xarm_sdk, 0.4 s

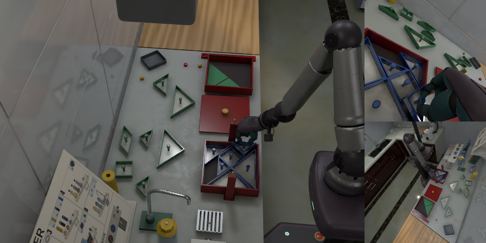R 351 -242 85, 0 0 -100, 96 -26 0, 3, tips 16 35 124, 16 60 125, 7 45 63, -10 43 56, -22 42 51. Base. Camera 495 753 1363, 6 -64 -76, -100 -9 0
arm.set_servo_cartesian([351.5, -241.8, 84.9, 179.9, -0.1, 74.7])
arm.set_gripper_position(26)
arm.move_thumb(15.7, 34.8, 124.5)
arm.move_index(16.3, 60.1, 125.0)
arm.move_middle(6.7, 45.4, 62.9)
arm.move_ring(-10.1, 42.6, 55.7)
arm.move_little(-22.0, 42.0, 51.1)
base.move(0.0, 0.0, 0.0)

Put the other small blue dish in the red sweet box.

arm.set_servo_cartesian([349.0, -245.9, 67.8, 180.1, -0.1, 75.1])
arm.set_gripper_position(0)
arm.move_thumb(16.7, 43.4, 122.5)
arm.move_index(17.5, 52.2, 122.4)
arm.move_middle(6.7, 45.4, 62.8)
arm.move_ring(-10.4, 42.0, 56.1)
arm.move_little(-21.7, 42.1, 51.3)
base.move(-0.1, -0.2, 0.0)
